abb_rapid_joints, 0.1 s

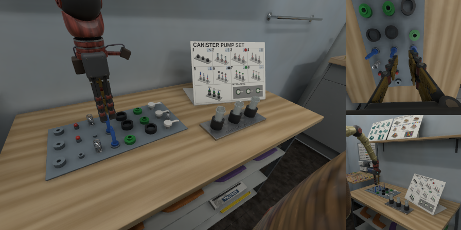R joints -24 40 33 77 -1 30 -75, 595 255 121, 0 -1 -100, -98 -19 0, 28. Torso joints 409. Base. Camera 156 201 397, 76 -29 -57, -32 -95 6
MoveAbsJ [-24.5,39.6,33.3,76.8,-1.0,30.0,-75.5], vmax, fine, tool0;
g_MoveTo 27.7;
Set_torso [408.8];
Set_base [0.0,0.0,0.0];

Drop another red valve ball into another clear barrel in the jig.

MoveAbsJ [-28.6,43.5,31.2,72.0,-0.3,32.7,-72.0], vmax, fine, tool0;
